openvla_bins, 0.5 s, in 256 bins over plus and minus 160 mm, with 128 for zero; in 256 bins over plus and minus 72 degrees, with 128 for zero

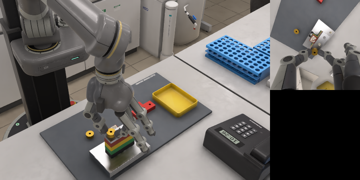R -63 104 858, -2 76 65, 95 22 -23, 18, tips 0 -23 175, 30 101 174, 0 18 178, -30 102 173. Base. Camera 769, 2 -76 -65

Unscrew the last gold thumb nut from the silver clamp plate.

128 128 128 129 90 96 5 128 128 128 128 128 128 128 130 129 128 128 128 128 128 128
